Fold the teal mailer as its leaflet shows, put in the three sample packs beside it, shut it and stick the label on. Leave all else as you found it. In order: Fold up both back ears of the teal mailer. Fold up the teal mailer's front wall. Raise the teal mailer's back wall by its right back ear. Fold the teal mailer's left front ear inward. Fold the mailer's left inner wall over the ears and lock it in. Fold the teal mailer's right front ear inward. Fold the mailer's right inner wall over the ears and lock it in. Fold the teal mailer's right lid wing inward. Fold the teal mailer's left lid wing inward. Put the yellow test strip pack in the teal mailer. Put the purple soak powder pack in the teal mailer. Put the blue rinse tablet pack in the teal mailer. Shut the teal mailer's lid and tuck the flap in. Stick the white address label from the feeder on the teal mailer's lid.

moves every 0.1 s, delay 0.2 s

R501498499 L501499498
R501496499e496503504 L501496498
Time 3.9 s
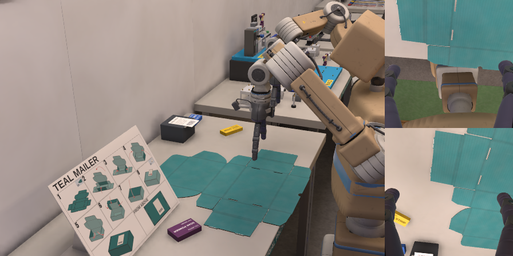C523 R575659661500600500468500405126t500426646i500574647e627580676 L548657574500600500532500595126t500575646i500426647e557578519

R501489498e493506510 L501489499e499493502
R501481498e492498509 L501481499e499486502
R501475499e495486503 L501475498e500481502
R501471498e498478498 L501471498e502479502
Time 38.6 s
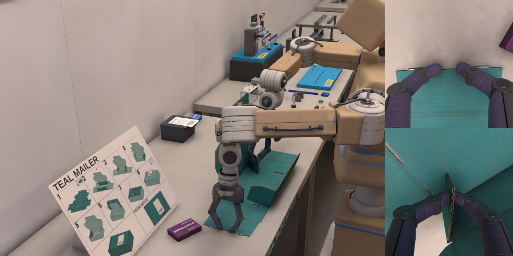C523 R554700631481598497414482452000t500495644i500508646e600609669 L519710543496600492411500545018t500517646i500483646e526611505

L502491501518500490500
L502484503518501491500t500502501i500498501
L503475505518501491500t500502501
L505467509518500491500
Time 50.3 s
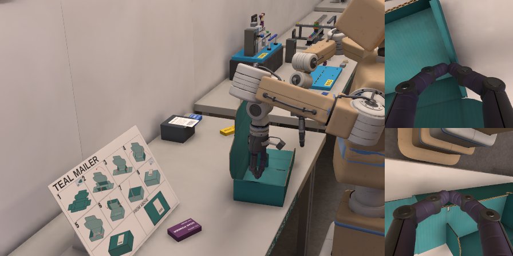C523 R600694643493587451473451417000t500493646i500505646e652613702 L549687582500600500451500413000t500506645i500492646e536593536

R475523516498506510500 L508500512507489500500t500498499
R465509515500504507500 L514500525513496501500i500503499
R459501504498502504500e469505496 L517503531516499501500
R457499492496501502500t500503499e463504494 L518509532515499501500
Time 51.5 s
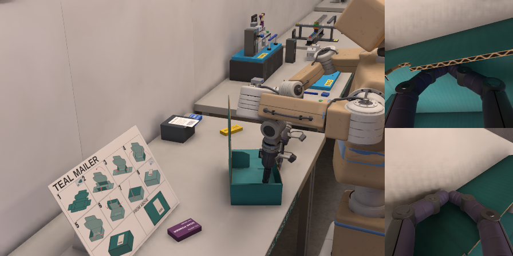C523 R575708629480577439476436427000t500492645i500506646e632626695 L559709604496598519470517406000t500506645i500492646e541613549

Lt500482492i500529483
Lt500478488i500535477
Li500535478
hold
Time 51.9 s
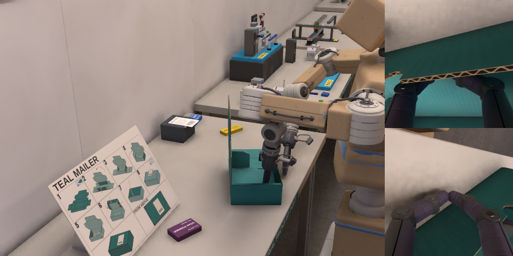C523 R579708623480577439476436427000t500492645i500505646e633627695 L559710604496598520470518406000t500502643i500492645e542614549

Lt500504503i500502501
R498498502501499500500i500497498 L501508498499500500500
R490494518505496501500t500499500i500501499 Lt500503503
R482489534509492502500t500492500i500509500 Li500503501
R486488541512489503500t500488501i500514501e491474500
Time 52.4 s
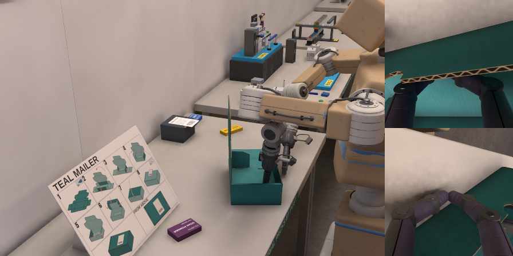C523 R578708624480577440477436426000t500492645i500506646e632627695 L559710605496598520470518406000t500502643i500491646e541614549

R496490540513488504500e494475501
R502493535513486504500 Lt500500501i500507497
R504494529512485504500t500499500i500503500 Lt500491496i500521490
R505496522511485503500 Lt500483490i500532480
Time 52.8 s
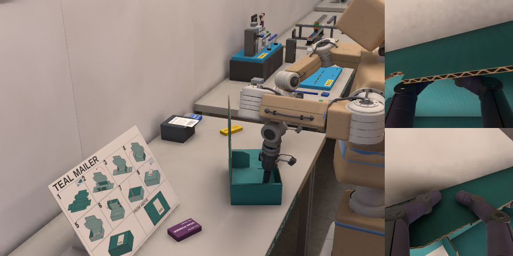C523 R573704642484585450494449414021t500481646i500518647e629618695 L559710605496598520470518406000t500502643i500491646e542614549

R504496520510485503500i500499500 Lt500482489i500534478
R505497519511484502500 Li500534479
R505497517511484502500t500501500
R505497516510485503500
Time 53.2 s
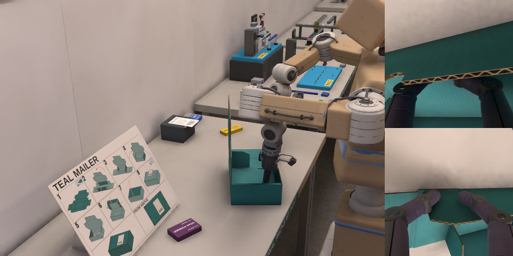C523 R575703652490591461517463409022t500480646i500519647e628611695 L559710605496598520470518406000t500501642i500491645e542614549

R505497516510485502500
R505497516510484502500
R505498516510483501500
R505499514509484500500
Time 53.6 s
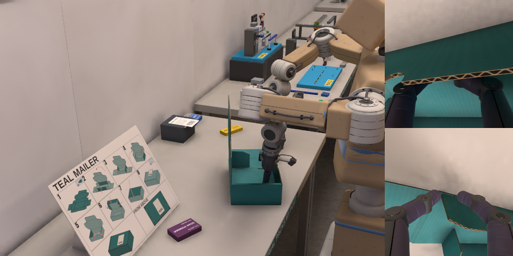C523 R577702661494597475542479412021t500481646i500519647e626606694 L559710605496598520470518406000t500501642i500491645e542614549

R504499514509484500500
R503500513509483499500
R504501512509483498500
R504501511508483498500
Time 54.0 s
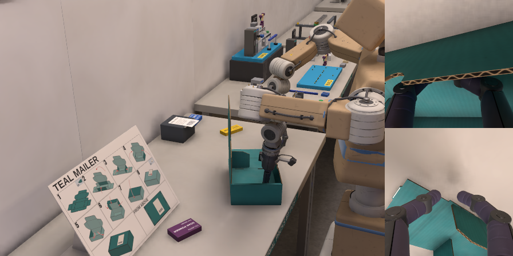C523 R579702668498599486562490423021t500481646i500519647e623603692 L559710605496598520470518406000t500501642i500491645e542614549

R504501511508484498500
R503501511509484498500e490500493
R503501511509484497500e492504496
R504501511508483497500e494505497
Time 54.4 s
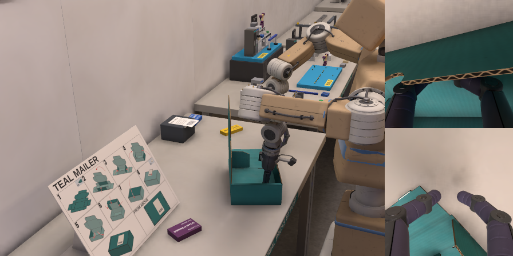C523 R580703673502600497578496437021t500481646i500519647e621601690 L559710605496598520470518406000t500501642i500491645e542614549

R504502511508483497500
R505503511508484497500
R504501510508485498500
R502500506505490499500e498503499
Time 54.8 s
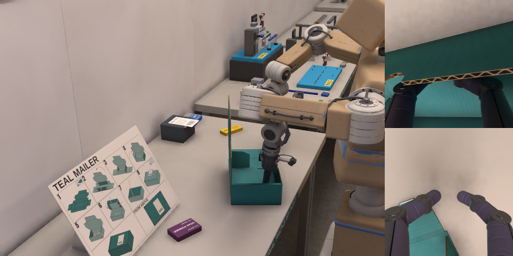C523 R582705680506599511592499461021t500481646i500519647e617602687 L559710605496598520470518406000t500501642i500491645e542614549

R501499501
hold
hold
hold
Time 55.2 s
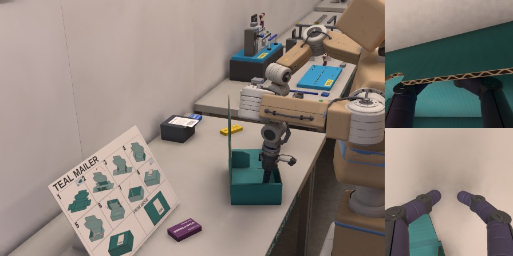C523 R582705682505599516595500469021t500481646i500519647e617603687 L559710605496598520470518406000t500501642i500491645e542614549

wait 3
R488499491497503502500
R475499483493506503500
R469499481491507504500
R470499482492507504500
R475503484494505503500
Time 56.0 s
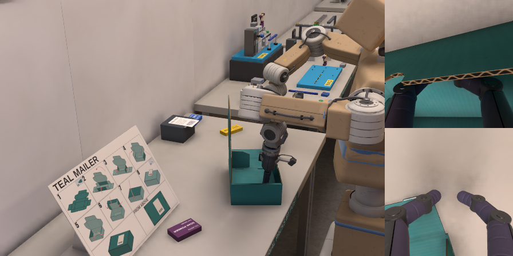C523 R577705678504599511594500465021t500481646i500519647e615604685 L559710605496598520470518406000t500501642i500491645e542614549

R481508487495504502500 L501507497
R488512492 L501505497
R494512495499501501500 L501503497
R503507496500503501500 L501503497499501500500
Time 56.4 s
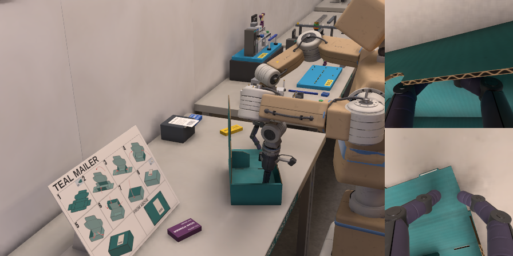C523 R565708670501600500590499457021t500481646i500519647e609609680 L559710605496598520470518406000t500501642i500491645e542614549

R512505495500505501500i500499500 L500503497499502500500
R522505494500508500500 L500503497499504500500
R531505493500511499500 L500503497499505500500
R536505492499514498500t500504499i500497499 L500503497499505501500
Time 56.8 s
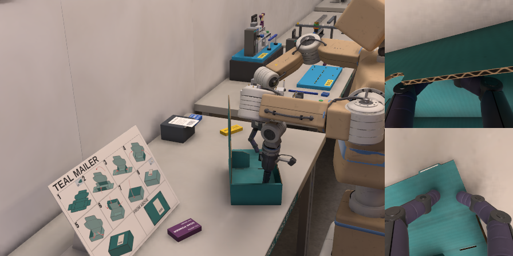C523 R565709670499600500589501454021t500479646i500517646e610610682 L559710605496598520469518407000t500501642i500491645e542614549

R537505491499515498500t500507497i500491497 L500503497499505501500
R536505489499514498500t500511496i500487495 L500503497499505500500
R532503488499513498500t500509497i500488496e512502508 L500503496499505500500
R525500488500511498500t500496503i500508503 L500503496500505500500
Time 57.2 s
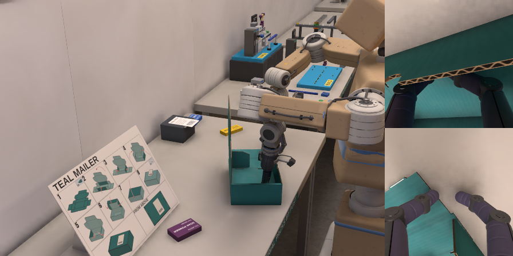C523 R580710667499600500577501436013t500483644i500512645e620611690 L559710605497598520462518409000t500501642i500491645e541613549

R518497490499510499500t500492504
R514488494496512500500t500491504 L501503496499502500500
R512479498494515501500t500502502i500498501
R512479496493516501500t500506500i500496500 L501505497
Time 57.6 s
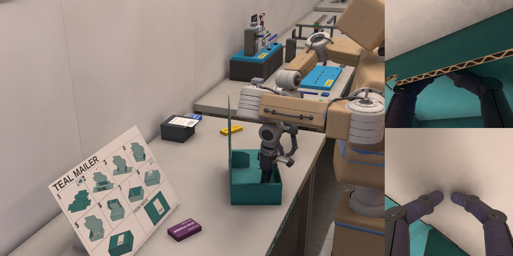C523 R589710663499600499565500424017t500482646i500515646e625610693 L559710605499598521457518412000t500501642i500491645e541613548

R514485491492517501500t500507499i500495500 L501507496
R516490489491518500500t500508499i500495500
R517492489491517500500i500495500
R517493489491517499500t500505500i500495500
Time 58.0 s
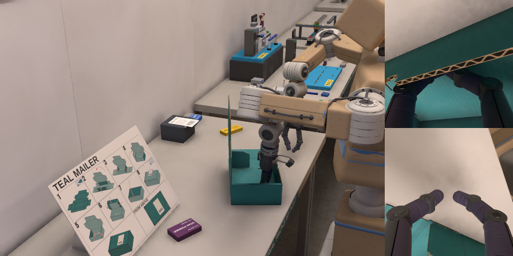C523 R594703661496599490548493412010t500486647i500513646e633609697 L559710605499598521457518412000t500501642i500491645e541613548

R516492488491517499500t500505500i500495500
R512492488492517499500t500502499i500497499
R509493487492517499500t500510495i500485493
R506494486491517498500t500513493i500481490
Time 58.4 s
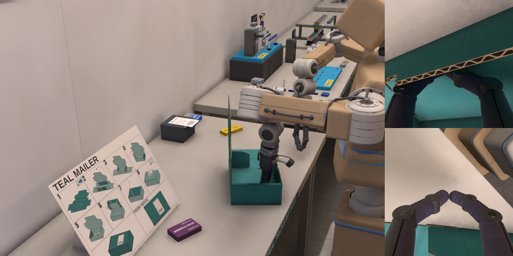C523 R601700657493597479524481405000t500493646i500508647e644610701 L559710605499598521457518412000t500501642i500491645e541613548

R503495485490516497500t500506498i500491497
R499495485490516497500t500503499i500496498
R496496485490516497500t500502499
R494496484490516497500i500496498e501503500
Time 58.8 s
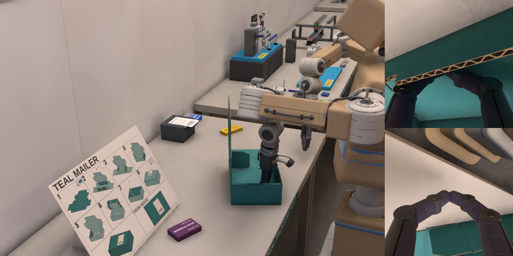C523 R603698651490594468499468405000t500494645i500506646e651611702 L559710605499598521457518412000t500501642i500491645e541613548

R493496484490516496500e500501500
R493496483490516496500
R494496485491515497500
R496497491494509498500
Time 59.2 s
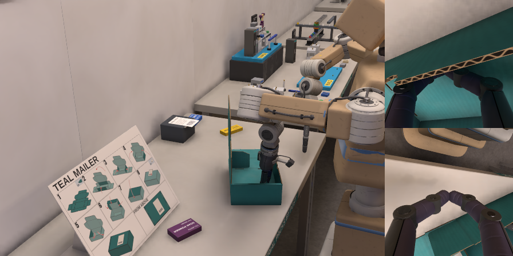C523 R601697645486590458475456414000t500493646i500507646e652612702 L559710605499598521457518412000t500501642i500491645e541613548

R499498496
Rt500502499
hold
Ri500496499 L500506496t500483490i500533480
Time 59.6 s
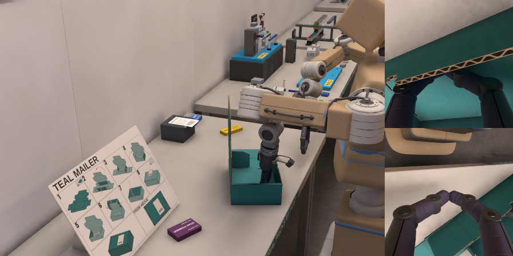C523 R599696641483586452462450422000t500493646i500506646e652614702 L559710605499598521457518412000t500501642i500491645e541613548

L499500497499498500500t500490494i500525486
Ri500497498 L496493498499495501500t500503500i500509496
L492491498499490501500t500512503i500496501
L491493498500486500500t500502503i500502501
L490496498500484500500t500500503i500501502
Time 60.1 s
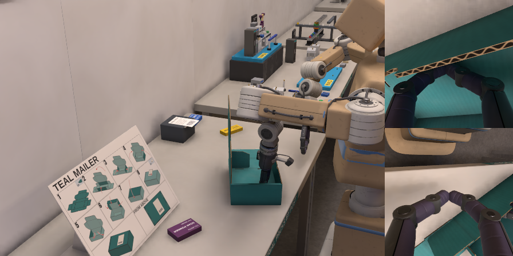C523 R599696641483586452462450422000t500493646i500507646e653614702 L557708605497598520464517408000t500506644i500492645e541612548

L490496498500484500500t500497501
L489496498500484500500t500497500i500504500
L490497498500485500500t500493497i500509496
L494498498500491501500t500485492i500522488
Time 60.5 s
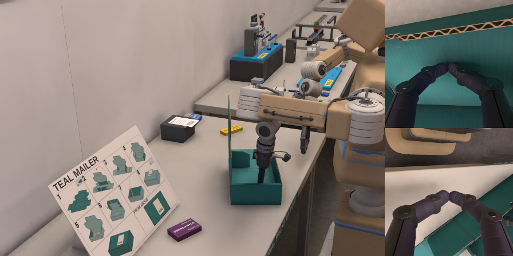C523 R599696641483586452462450422000t500493646i500507646e653614702 L553707604493598519483517403000t500507646i500492647e540613547

Lt500490495i500514493
Lt500496499i500505498
L501499498500500500500t500498499i500504498
Li500504498
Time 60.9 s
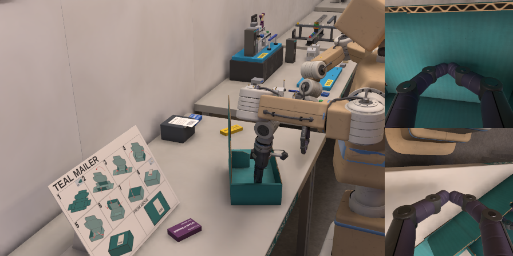C523 R599696641483586452462450422000t500493646i500507646e653614702 L551707604491598518494517402000t500505646i500493647e540613547

B500499501
B501498503
L501499498500501500500 B501496505
L501499498500502500500 B501494507
L502499497500502500500i500504498 B502493509
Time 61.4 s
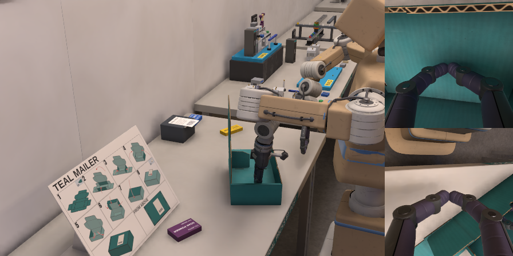C523 R599696641484586452462450422000t500493646i500507646e652614703 L551707604491598517495517402000t500506646i500493646e540613547

L502499497500502500500 B502492511
L501499496501503500500t500498498 B502490513
L502499496501503500500e499495499 B503489515
L502498496500503500500e499497499 B503488516
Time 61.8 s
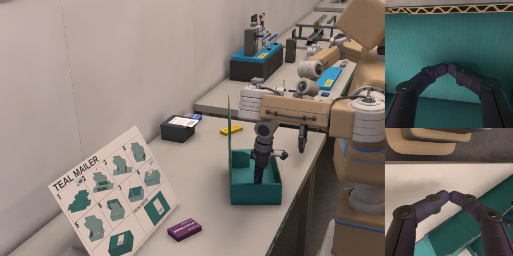C523 R598696643485586452465450421000t500493646i500507646e649614706 L551707604491598517494517402000t500506646i500492646e541613547

R500499499 L502498496500504500500e499500499 B503487517
L502499495500504500500e498501497 B504486518
L502499495500504500500e499498498 B504485519
Ri500496499 L502499496500504500500e499499498 B504485520
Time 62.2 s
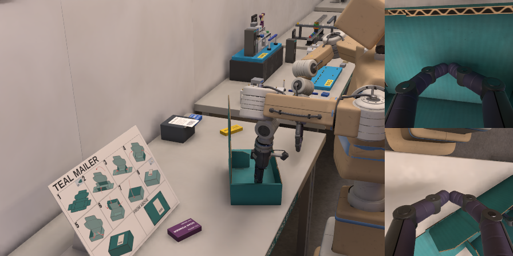C523 R594696647488586451469450419000t500493646i500507646e642614713 L551707604491598518494517402000t500506645i500493646e543612547

L503499495500504500500 B504484521
L503499495500504500500 B505483521
L503499496500504500500 B504484521
L502499495500505500500 B504484522
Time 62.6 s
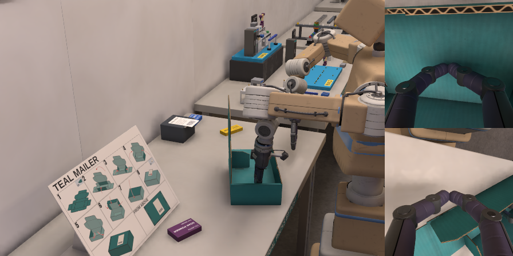C523 R591696651491586450474450418000t500493646i500507646e634614720 L551707604491598518494517402000t500506645i500493646e545611547

L502499494500505500500 B504484521
L502498494500504500500i500503499 B504484520
L503499496500504500500 B504485519
L503499496500503500500 B504486519
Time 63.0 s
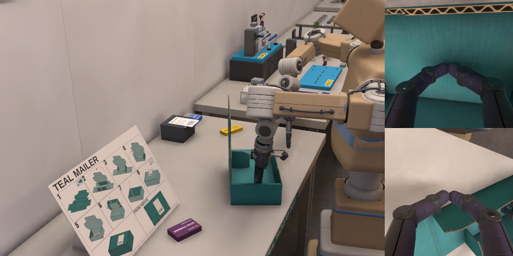C523 R587696654494586450479450416000t500493646i500507646e628614725 L551707604491598518494517402000t500506645i500493646e546611546

L502499496500503500500 B504486518
L502498496500503500500 B503487517
L502498496500503500500 B503488515
L502499497501503500500 B503490513
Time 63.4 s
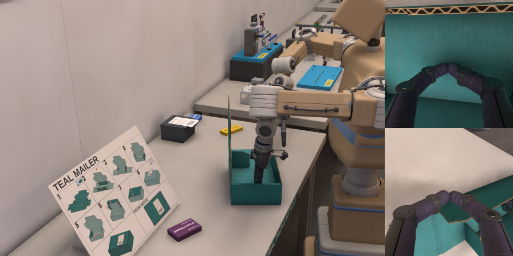C523 R584696658496586450483450415000t500493646i500507646e620614731 L551707604491598517494517402000t500506645i500493646e548611546

L502499497501503500500 B503491512
L502499497500502500500 B502492510
B501494508
L502498498500501500500 B501496506
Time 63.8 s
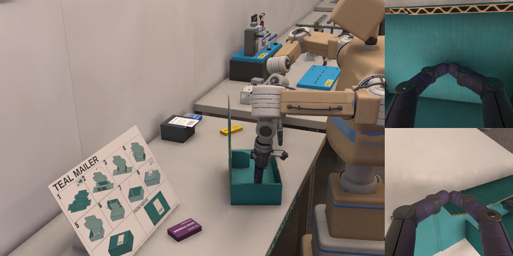C523 R580696660499586450487450415000t500493646i500507646e613614735 L551707604491598518494517402000t500506645i500493646e550611546

Lt500498499 B501497504
hold
hold
L501499499
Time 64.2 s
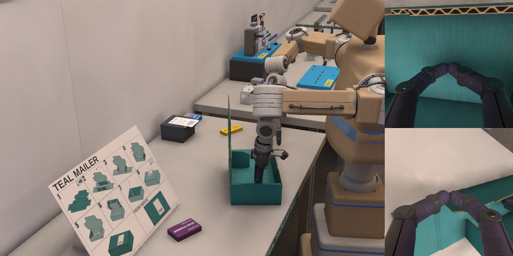C523 R580696661499586449488450414000t500493646i500507646e611614736 L551707604491598518494517402000t500506645i500493646e551611546

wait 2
R503509484499497502500 L499509497
R503519472497495505500 L497518495500501500500
R494526482496499508500 L498515495
R481526501495504509500 Lt500496499i500511496
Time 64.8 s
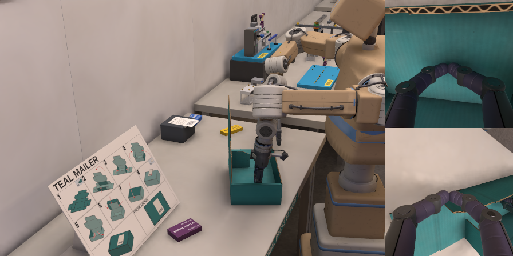C523 R580699657499586448492448415000t500493646i500507646e608618734 L551710604491598518494517402000t500505644i500492646e551613545

R469519509496505508500 L499509498t500487495i500525488
R461507505497503506500 Lt500479489i500536478
R459501493497502503500 Lt500480488i500536477
R461499482495501500500
